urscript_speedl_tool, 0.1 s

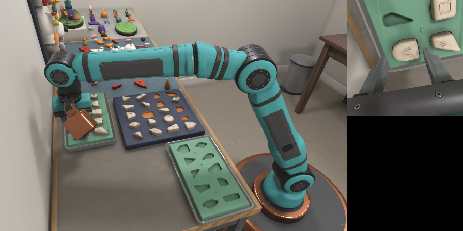R -289 602 645, 0 100 0, 95 0 32, 55. Base. Camera 673, 4 64 77, 100 -6 0

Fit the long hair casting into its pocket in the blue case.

speedl(in_tool([0.000, -0.001, 0.043, 0.00, 0.00, 0.00]), a=5)
rq_move(128)
set_base([0.000, 0.000, 0.00])
